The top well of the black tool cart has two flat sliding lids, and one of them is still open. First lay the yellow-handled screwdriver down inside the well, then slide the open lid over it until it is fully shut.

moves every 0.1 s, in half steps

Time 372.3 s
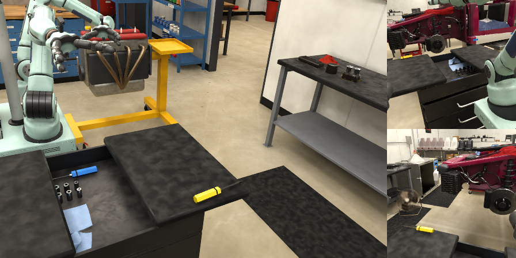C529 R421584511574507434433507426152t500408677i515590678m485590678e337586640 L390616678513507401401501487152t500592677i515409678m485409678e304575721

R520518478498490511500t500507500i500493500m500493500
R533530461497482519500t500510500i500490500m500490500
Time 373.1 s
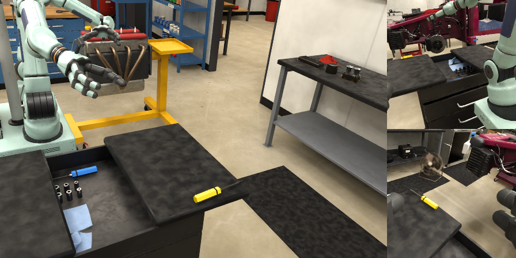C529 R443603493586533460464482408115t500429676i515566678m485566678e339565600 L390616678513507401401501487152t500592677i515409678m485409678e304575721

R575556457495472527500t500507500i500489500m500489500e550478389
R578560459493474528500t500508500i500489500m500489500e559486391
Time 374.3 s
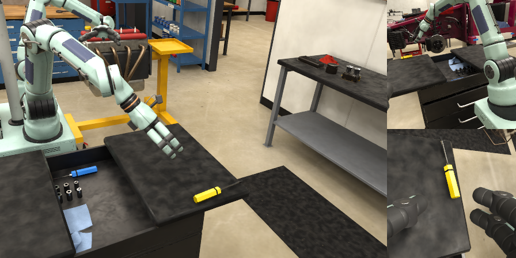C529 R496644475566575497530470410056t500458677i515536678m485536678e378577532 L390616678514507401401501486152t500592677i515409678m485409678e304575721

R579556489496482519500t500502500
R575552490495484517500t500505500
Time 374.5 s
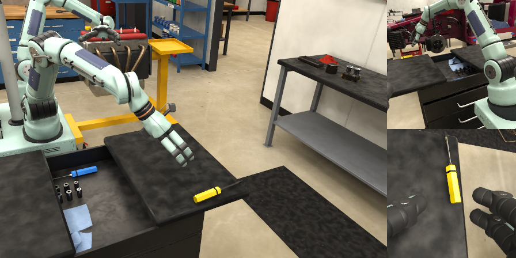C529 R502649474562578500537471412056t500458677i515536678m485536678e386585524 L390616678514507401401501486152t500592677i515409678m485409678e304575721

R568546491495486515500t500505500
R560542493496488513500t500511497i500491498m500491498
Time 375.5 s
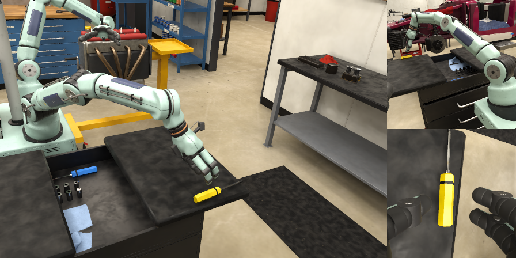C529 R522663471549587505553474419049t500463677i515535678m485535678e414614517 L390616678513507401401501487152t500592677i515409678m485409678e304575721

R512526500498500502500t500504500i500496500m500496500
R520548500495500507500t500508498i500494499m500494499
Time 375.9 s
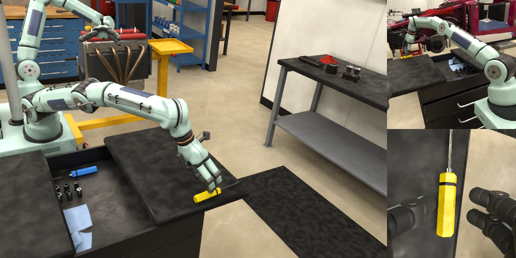C529 R526674471545589502554475420041t500468676i515532678m485532678e419622517 L391616678513507401401501487152t500592677i515409678m485409678e304575721

R512554498t500498501i500500501m500500501
R504538499498500500500
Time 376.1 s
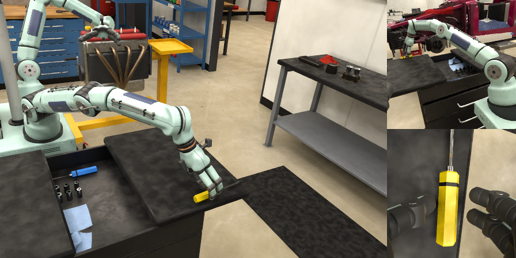C529 R527679471544590501554475420041t500468676i515531678m485531678e421625518 L391616678513507401401501487152t500592677i515409678m485409678e304575721

R500520500
hold
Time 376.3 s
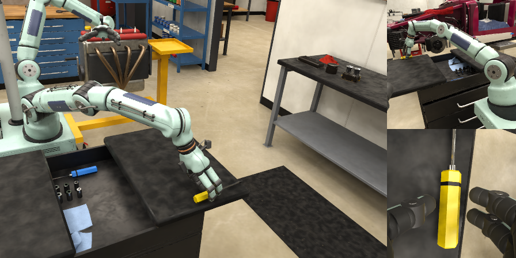C529 R527680471544590501554474420040t500469676i515531679m485531679e421624517 L390616678513507401401501487152t500592677i515409678m485409678e304575721

hold
hold
Rt500500501i500497500m500497500
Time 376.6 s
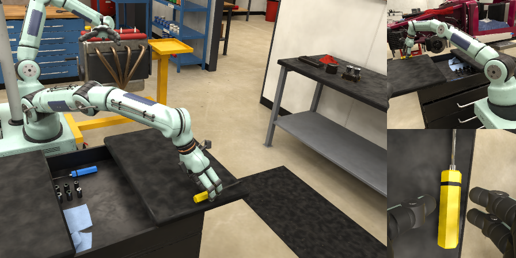C529 R527680471544590501554474420040t500469676i515531679m485531679e421624517 L390616678513507401401501487152t500592677i515409678m485409678e304575721

Rt500504501i500494500m500494500
Rt500507501i500491500m500491500
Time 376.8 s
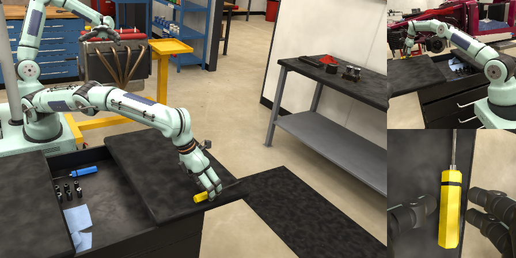C529 R527680472544590501554475420036t500470677i515528679m485528679e421624517 L390616678513507401401501487152t500592677i515409678m485409678e304575721

Rt500510500i500489499m500489499
Rt500511500i500494500m500494500
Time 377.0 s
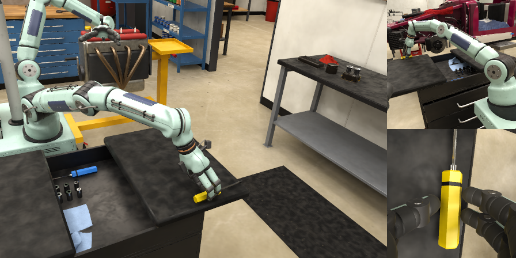C529 R527680471544590501554475420023t500476677i515522678m485522678e421624517 L390616678513507401401501487152t500592677i515409678m485409678e304575721

R502506498t500506500i500494500m500494500
Rt500501500i500499500m500499500
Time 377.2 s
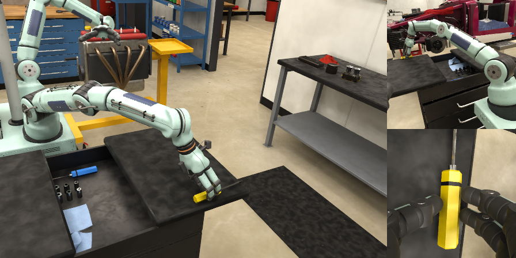C529 R527680472544590501554474420021t500478677i515521679m485521679e421624517 L390616678513507401401501487152t500592677i515409678m485409678e304575721

Rt500513494i500488495m500488495
R502502498t500525488i500479491m500479491
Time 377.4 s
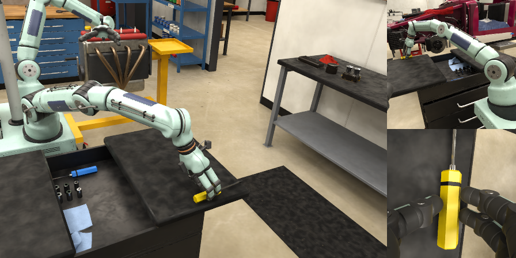C529 R527680471544590501554474420019t500479677i515520678m485520678e421624517 L390616678513507401401501487152t500592677i515409678m485409678e304575721

R498480498500502500500t500529485i500477490m500478490
R494458499500504500500m500478491
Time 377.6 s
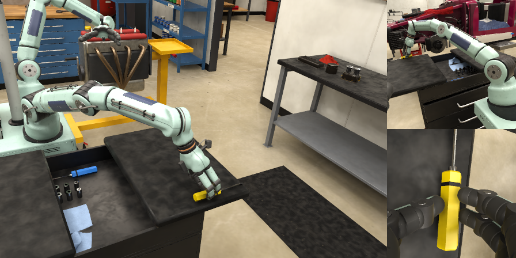C529 R527678471544590501553474419015t500480676i515516676m485520678e421624517 L391616678513507401401501487152t500592677i515409678m485409678e304575721

R480454500500510500500t500523489i500486495m500480492
R468466502500516500500t500520491i500488496m500482493
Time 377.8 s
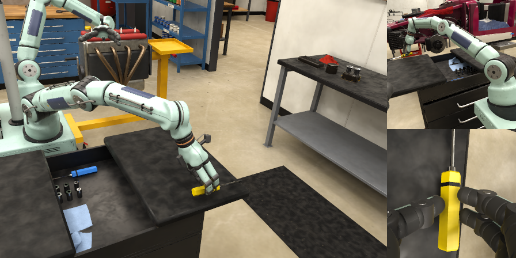C529 R525674471544590500551474418015t500480675i515516676m485520678e419620518 L391616678513507401401501487152t500592677i515409678m485409678e304575721

R462472501502520500500t500523489i500485494m500479491
R456480502502524500500t500526488i500483493m500476490
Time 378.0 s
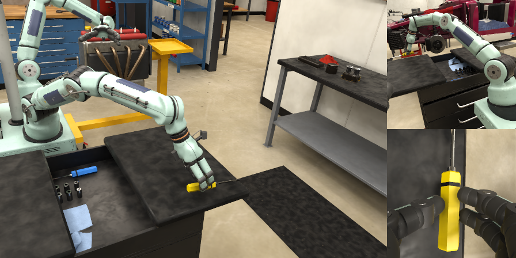C529 R520671471544590496543475413015t500480675i515516677m485520678e414612519 L390616678513507401401501487152t500592677i515409678m485409678e304575721

R447494502502526500500t500529485i500480491m500474488e443428509
R442500503502530500500e441430511
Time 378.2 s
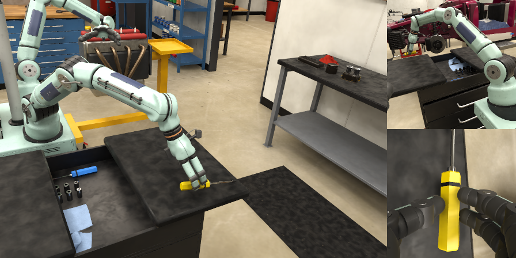C529 R514671471544589492534475409015t500481675i515516677m485520678e408604520 L391616678513507401401501487152t500592677i515409678m485409678e304575721

R434502504504534499500e445432521
R430502505504538499500t500528486i500481492
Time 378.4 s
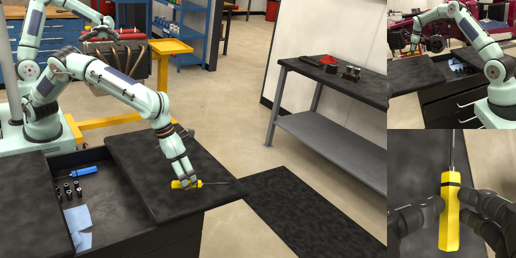C529 R507671472543589487521476405015t500481675i515516677m485520678e402596522 L390616678513507401401501487152t500592677i515409678m485409678e304575721

R425504504504538501500
R425502504504538501500
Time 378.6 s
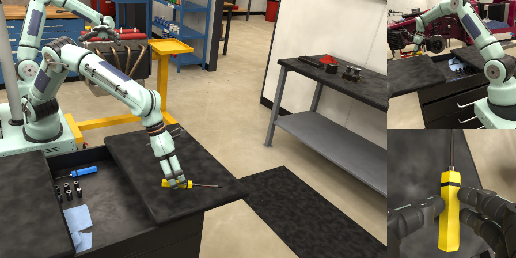C529 R501671472542589484511477403015t500481675i515516677m485520678e396590526 L390616678513507401401501487152t500592677i515409678m485409678e304575721

R425502504504540501500
R427504504504540501500
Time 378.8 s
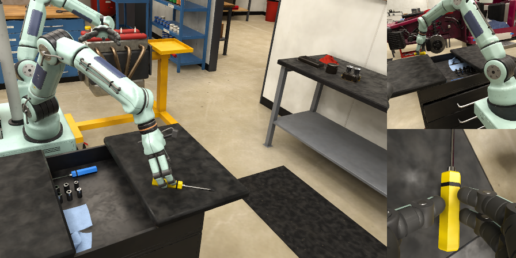C529 R493672472539590479496479402015t500481675i515516677m485520678e392585529 L390616678513507401401501487152t500592677i515409678m485409678e304575721

R427504504504540501500
R427504504504540499500
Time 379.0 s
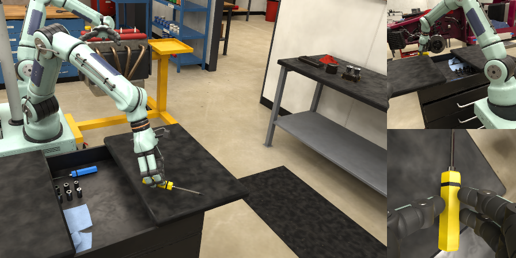C529 R483672472535590474478480404015t500481675i515516677m485520678e388581533 L391616678513507401401501487152t500592677i515409678m485409678e304575721

R427502502502538500500
R427502502502538502500
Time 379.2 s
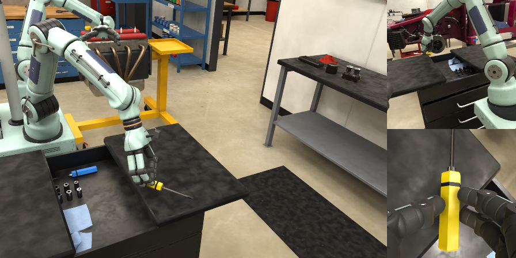C529 R475673473532590469465481408015t500481675i515516677m485520678e383577535 L390616678513507401401501487152t500592677i515409678m485409678e304575721

R427504504504540501500
R427504504504540501500
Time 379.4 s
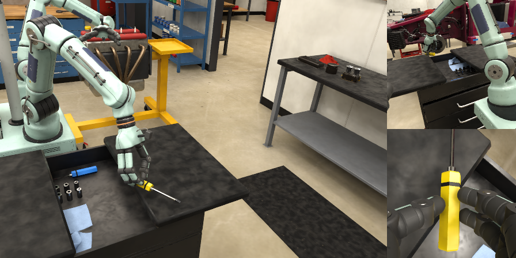C529 R467673473527590466452483414015t500481675i515516677m485520678e380575538 L391616678513507401401501487152t500592677i515409678m485409678e304575721

R427502504504540501500
R427502502504540501500
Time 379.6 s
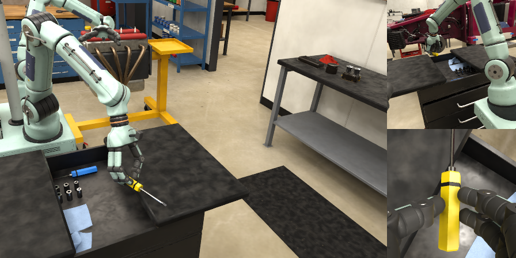C529 R461673473523591465443483420015t500481675i515516677m485520678e376573540 L390616678513507401401501487152t500592677i515409678m485409678e304575721

R429504501504540499500
R429504501502540500500
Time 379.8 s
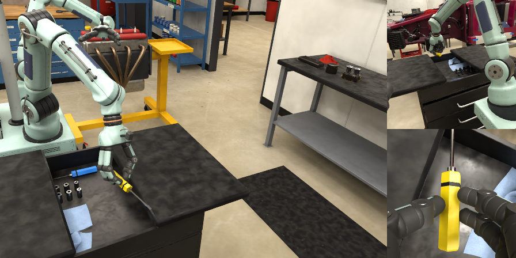C529 R452674473517591462429485431015t500481675i515516677m485520678e373571541 L391616678513507401401501487152t500592677i515409678m485409678e304575721

R433502503502536502500m500473487
R442502503504532501500
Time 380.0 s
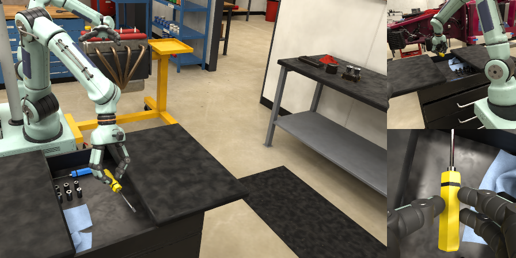C529 R446674474513591461422485439015t500481675i515516677m485520678e370570543 L390616678513507401401501487152t500592677i515409678m485409678e304575721

R453502501502526500500
R465502500502520502500
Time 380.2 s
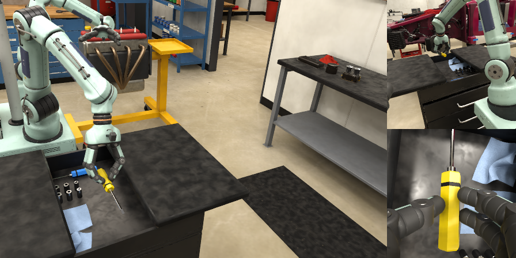C529 R440675474509592461415486448015t500481675i515516677m485520678e368569544 L390616678513507401401501487152t500592677i515409678m485409678e304575721

R482500499
R494500499500504500500
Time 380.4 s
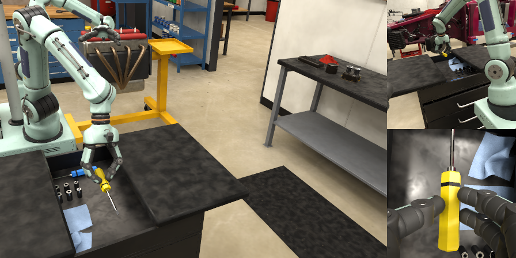C529 R438675474507592462414486451015t500481675i515516677m485520678e367569544 L390616678513507401401501487152t500592677i515409678m485409678e304575721

hold
hold
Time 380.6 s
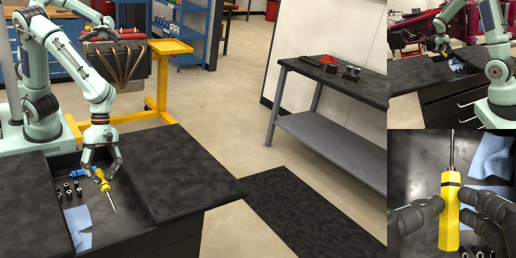C529 R438675474507592461414486451015t500481675i515516677m485520678e367569544 L390616678513507401401501487152t500592677i515409678m485409678e304575721

R500530502498500498500
R498562500493500497500
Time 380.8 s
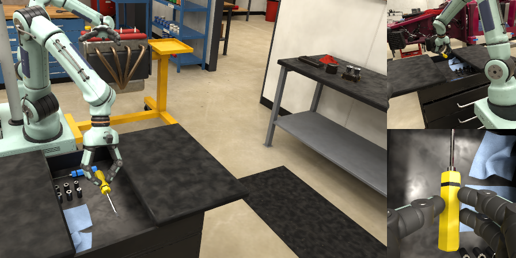C529 R438679474508591460414486452015t500481675i515516677m485520678e368569543 L390616678513507401401501487152t500592677i515409678m485409678e304575721

R496582499489500496500
R498584498489498494500
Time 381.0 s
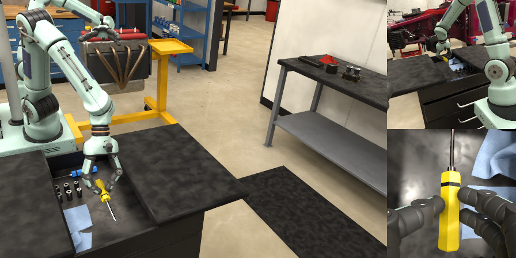C529 R438688473509589456413485452015t500481675i515516677m485520678e371571542 L391616678513507401401501487152t500592677i515409678m485409678e304575721

R498582500491498494500
R496580503493500495500
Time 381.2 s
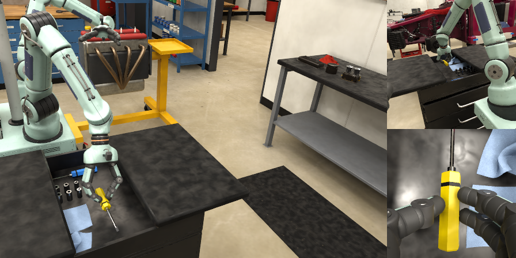C529 R438697473511588454413486452015t500481675i515516677m485520678e375573540 L390616678513507401401501487152t500592677i515409678m485409678e304575721

R498566502495500495500
R500538502
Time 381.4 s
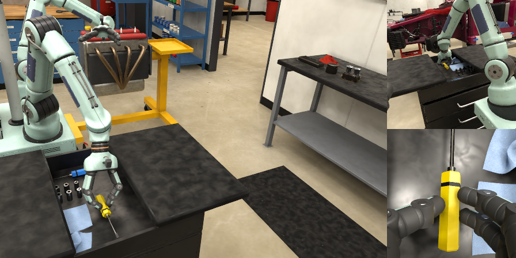C529 R437702473512587452413486452015t500481675i515516677m485520678e379575537 L391616678513507401401501487152t500592677i515409678m485409678e304575721

R500514502
R498508502
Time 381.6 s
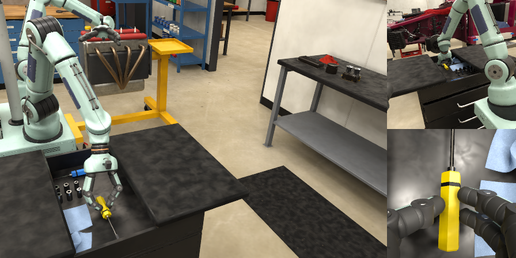C529 R438704473513587452413487452015t500481675i515516677m485520678e380575537 L390616678513507401401501487152t500592677i515409678m485409678e304575721

R498508500
R500510500
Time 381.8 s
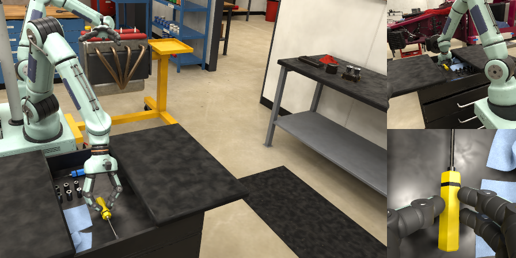C529 R437705473513587452413487452015t500481675i515516677m485520678e380576536 L390616678513507401401501487152t500592677i515409678m485409678e304575721

R500510500m500472486e515504503
R500508500e518502509
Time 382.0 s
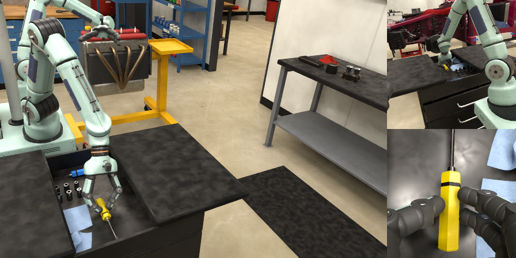C529 R437706473513587452413487452015t500481675i515516677m485520678e382576536 L390616678513507401401501487152t500592677i515409678m485409678e304575721

R500506500e517502513
hold
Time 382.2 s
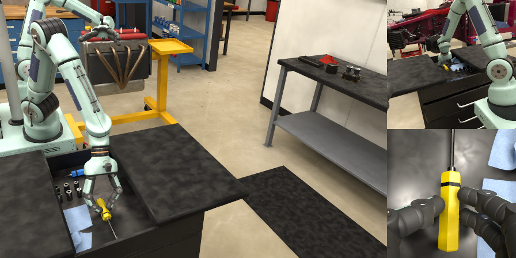C529 R438707473513587452413487452015t500481675i515516677m485520678e383576538 L390616678513507401401501487152t500592677i515409678m485409678e304575721

hold
hold
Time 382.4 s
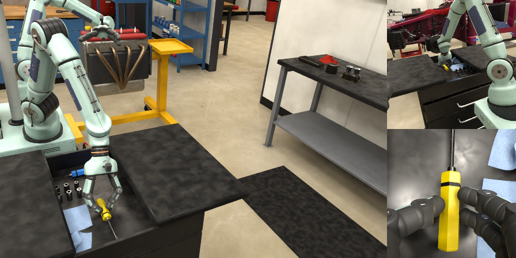C529 R438707473513587452413487452015t500481675i515516677m485520678e383576538 L390616678513507401401501487152t500592677i515409678m485409678e304575721

R500504500t500515494i500490497m500485494e509502504
R500506500t500501500i500499500m500499500e516502511
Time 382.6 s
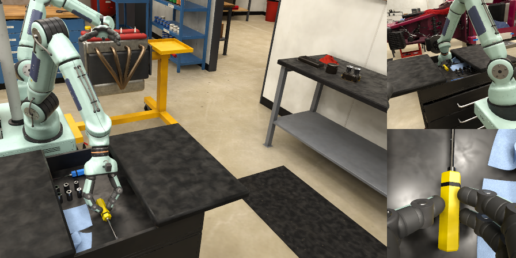C529 R438707473513587452413487452016t500480675i515516677m485520678e384576539 L390616678513507401401501487152t500592677i515409678m485409678e304575721

R500508500t500499500i500501500m500501500e519502513
Re516502511
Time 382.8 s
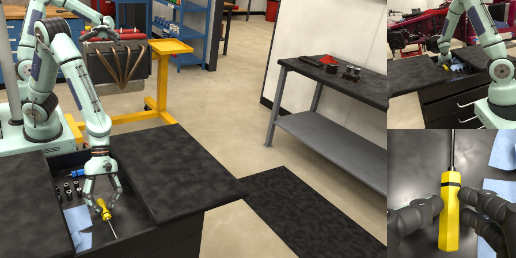C529 R438707473513587452413487452018t500479676i515517676m485522678e385576540 L390616678513507401401501487152t500592677i515409678m485409678e304575721

Rt500500499i500502500
R498504498t500499500i500502501m500500499
